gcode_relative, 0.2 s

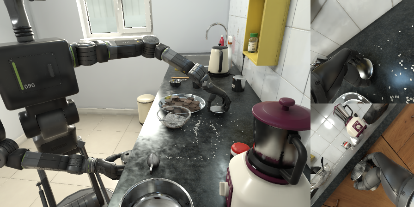R 363 220 854, 3 100 -9, 100 -3 0, 68, tips 15 6 125, 21 88 126, 4 89 125, -12 89 121, -28 89 109. L 402 717 935, 1 2 -100, -58 -82 -2, 72, tips 14 -2 124, 22 -89 125, 4 -89 125, -13 -82 121, -28 -84 109. Camera 980 -40 1410, -76 50 -42, 57 82 -6

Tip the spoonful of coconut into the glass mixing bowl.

T1 G91 G1 X0.0 Y0.0 Z0.0 A0.0 B0.0 C0.0 S53.6
T2 G91 G1 X0.6 Y-0.1 Z-0.1 A0.0 B0.0 C0.0 S57.0
